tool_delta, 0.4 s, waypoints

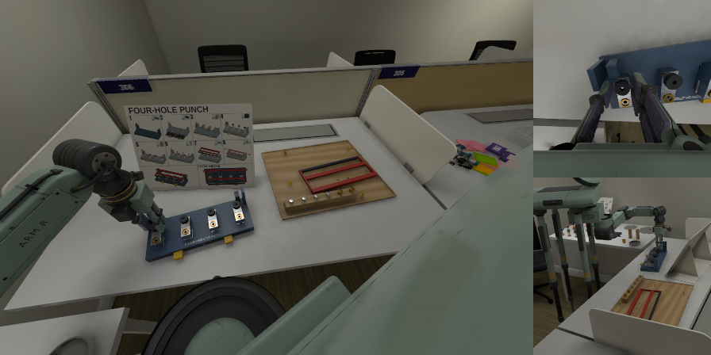R -324 465 241, -1 100 0, 98 1 18, 31. Base. Head -32 48. Camera 540, 0 74 67, 100 0 0

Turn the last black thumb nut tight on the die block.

R500500500500501475500 B500500500
